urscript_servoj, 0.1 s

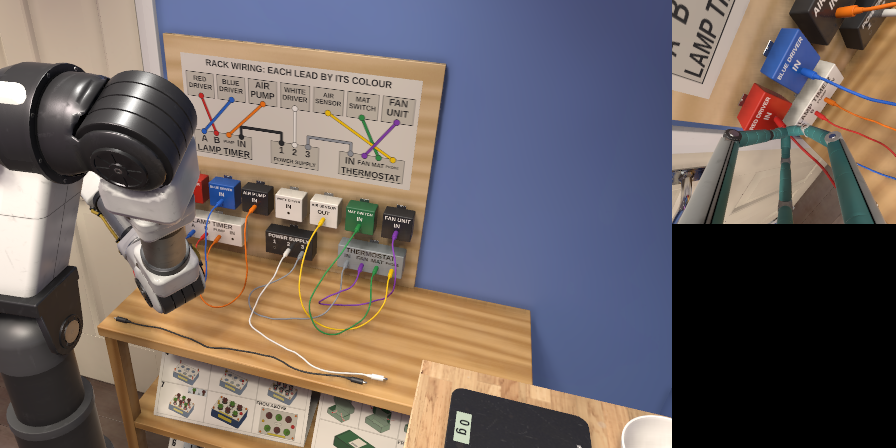R joints 24 -8 -48 78 -29 -72 -121, 682 80 954, 76 -8 -65, -65 7 -76, 0, tips 0 1 197, 4 6 201, -4 6 200. Torso joints 514. Base. Camera -521 -507 1629, 86 12 -50, 17 -99 4
servoj([0.4215, -0.1441, -0.8357, 1.3642, -0.5008, -1.2603, -2.1182])
rq_move(255)
set_thumb([0.000, 0.001, 0.197])
set_index([0.004, 0.006, 0.201])
set_middle([-0.004, 0.006, 0.200])
set_torso([0.514])
set_base([0.000, 0.000, 0.0000])

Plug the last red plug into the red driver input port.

servoj([0.4409, -0.1431, -0.8281, 1.3346, -0.4958, -1.2378, -2.1128])
rq_move(178)
set_thumb([0.000, 0.022, 0.187])
set_index([-0.030, -0.018, 0.179])
set_middle([0.031, -0.017, 0.179])
set_base([0.000, 0.000, -0.0001])
